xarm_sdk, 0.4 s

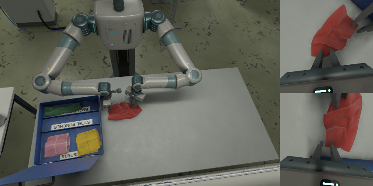R 488 -124 898, 0 0 -100, 100 0 0, 30. L 505 41 903, 16 -13 -98, -61 -80 0, 27. Base. Camera 980 -5 2045, -45 8 -89, 11 99 4
right.set_servo_cartesian([488.0, -124.3, 897.7, -180.0, -0.2, 90.3])
right.set_gripper_position(200)
left.set_servo_cartesian([505.4, 40.5, 903.3, 179.7, -11.6, -37.2])
left.set_gripper_position(177)
base.move(0.0, 0.0, 0.0)

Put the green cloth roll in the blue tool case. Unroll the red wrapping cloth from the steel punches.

right.set_servo_cartesian([488.0, -124.8, 892.2, -180.0, -0.2, 90.3])
left.set_servo_cartesian([506.1, 39.8, 897.7, 179.9, -11.8, -36.8])
base.move(0.0, 0.1, 0.0)
